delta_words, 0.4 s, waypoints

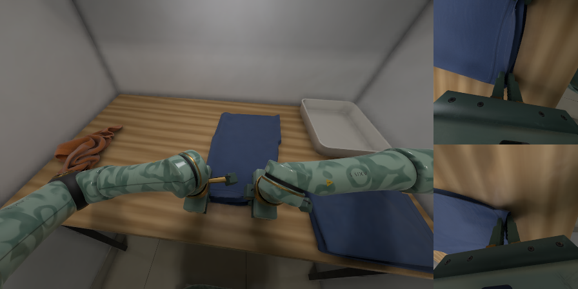R 107 460 194, -8 97 24, -13 23 -96, 9. L -30 460 206, 15 97 21, -13 22 -97, 8. Base. Head 7 47. Camera 1259, 0 74 68, 100 0 0

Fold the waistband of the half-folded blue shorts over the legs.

R right 1 up 17 near 1 tipaway 0 close 3 L left 1 up 17 near 1 tipaway 0 close 3 B500500500
